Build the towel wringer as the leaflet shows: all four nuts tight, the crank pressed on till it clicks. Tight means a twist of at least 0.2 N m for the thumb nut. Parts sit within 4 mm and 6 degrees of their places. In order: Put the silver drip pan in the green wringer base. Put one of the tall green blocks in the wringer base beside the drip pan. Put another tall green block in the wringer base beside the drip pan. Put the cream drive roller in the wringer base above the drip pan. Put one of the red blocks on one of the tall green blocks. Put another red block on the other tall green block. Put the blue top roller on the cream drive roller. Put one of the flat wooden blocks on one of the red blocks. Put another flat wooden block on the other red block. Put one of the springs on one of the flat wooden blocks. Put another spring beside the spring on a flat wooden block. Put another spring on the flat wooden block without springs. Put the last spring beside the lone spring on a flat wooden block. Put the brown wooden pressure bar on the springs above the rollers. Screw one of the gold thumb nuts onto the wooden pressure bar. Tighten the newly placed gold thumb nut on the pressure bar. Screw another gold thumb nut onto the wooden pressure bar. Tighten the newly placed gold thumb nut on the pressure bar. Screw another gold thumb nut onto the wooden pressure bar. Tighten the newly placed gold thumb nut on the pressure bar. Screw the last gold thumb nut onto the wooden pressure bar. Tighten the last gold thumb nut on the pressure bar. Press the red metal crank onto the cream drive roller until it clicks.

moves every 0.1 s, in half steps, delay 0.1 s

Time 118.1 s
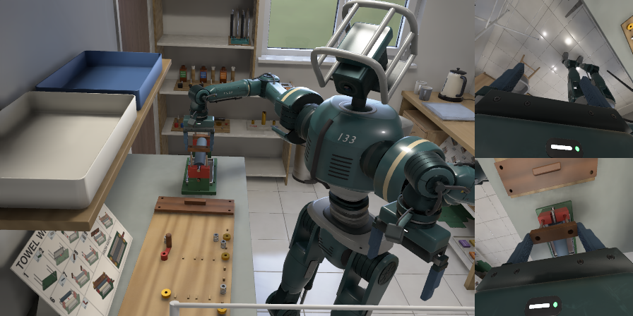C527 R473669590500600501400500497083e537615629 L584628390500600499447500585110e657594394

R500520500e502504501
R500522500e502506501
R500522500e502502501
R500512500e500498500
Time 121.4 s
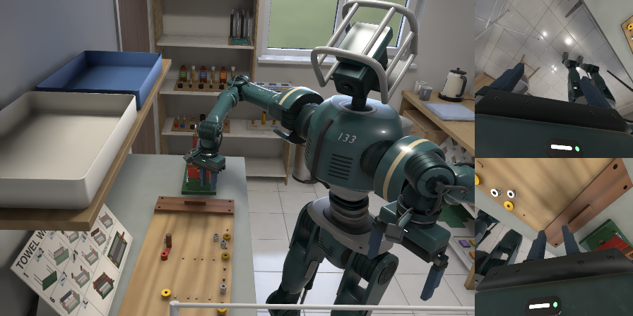C527 R486685545500600501419500559032e509614616 L584628390500600499447500585110e657593394

R525558415500538500500e422518424
R525558415499538502500e428520416
R522556416499538502500e437528411
R522552426498532499500e452530420
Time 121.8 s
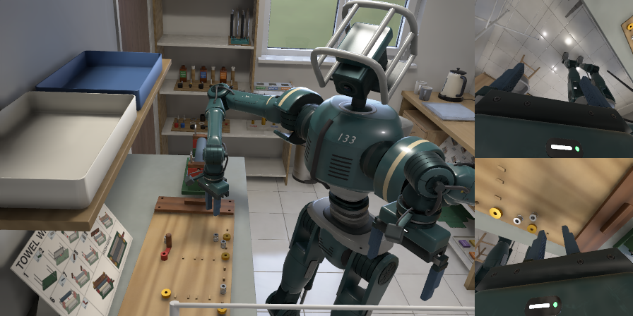C527 R491698526500600501438499578032e492619600 L584628390500600499447500585110e657594394

R517540442498526499500
R510522467
R503506488500506500500
hold
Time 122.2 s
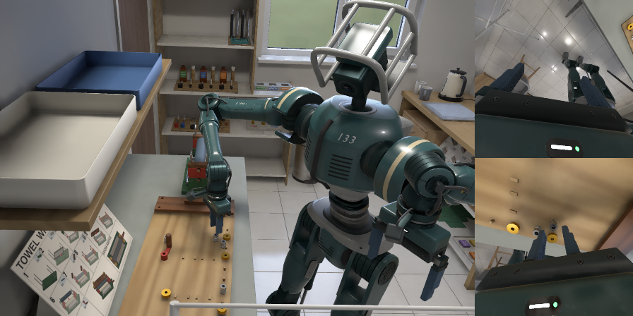C527 R494705516500600501450500587032e484624586 L584629390500600499447500585110e657593394

hold
R500520500
R500538500
R499548502
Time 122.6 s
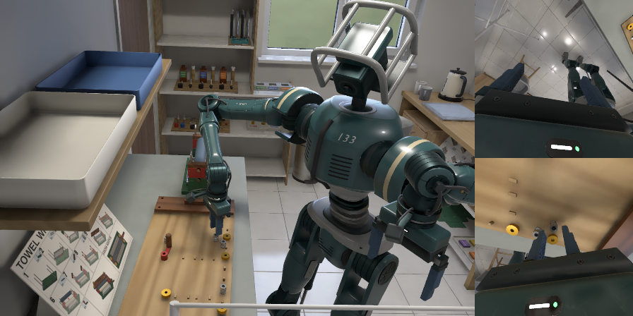C527 R494708516501600501451500587032e484625585 L584629390500600499447500585110e657594394

R499542502
R500526500
R500510500
hold
